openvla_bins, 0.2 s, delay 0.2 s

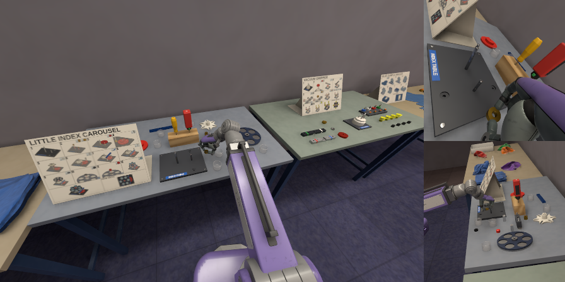R -29 63 784, -6 78 62, -82 -39 41, 3, tips 18 30 104, 18 65 105, 7 32 73, -8 29 66, -17 31 58. Base. Camera 644, 0 -74 -67

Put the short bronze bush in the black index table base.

103 134 132 127 124 124 0 128 128 128 128 128 128 128 128 128 128 128 128 128 128 128 128 128 128
